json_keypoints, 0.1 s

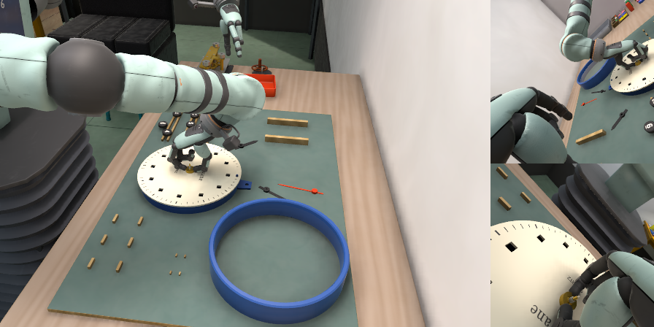R 446 7 30, -1 0 -100, -100 3 1, 5, tips 15 26 90, 15 51 91, 6 36 56. L 491 310 172, 15 -27 -95, -45 84 -31, 48, tips 13 2 104, 13 -80 105, 5 -36 62. Base. Camera 621 -597 520, -8 79 -60, 99 12 3
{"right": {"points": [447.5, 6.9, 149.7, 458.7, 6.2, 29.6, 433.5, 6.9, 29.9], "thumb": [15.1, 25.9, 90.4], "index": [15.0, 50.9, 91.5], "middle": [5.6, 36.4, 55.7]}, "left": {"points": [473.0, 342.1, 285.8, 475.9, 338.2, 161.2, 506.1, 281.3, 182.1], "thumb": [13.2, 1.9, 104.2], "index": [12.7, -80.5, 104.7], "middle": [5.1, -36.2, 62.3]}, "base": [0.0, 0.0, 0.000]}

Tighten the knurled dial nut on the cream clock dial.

{"right": {"points": [448.0, 6.1, 148.2, 456.4, 6.4, 28.1, 436.4, 7.0, 28.3], "thumb": [16.8, 42.9, 81.7], "index": [18.9, 34.4, 81.8], "middle": [5.6, 36.4, 54.9]}, "left": {"points": [473.2, 342.5, 285.5, 476.1, 338.5, 161.0, 506.2, 281.7, 181.8], "thumb": [13.1, 1.8, 104.2], "index": [13.2, -80.6, 104.4], "middle": [5.1, -36.4, 62.0]}, "base": [-0.1, -0.1, 0.000]}
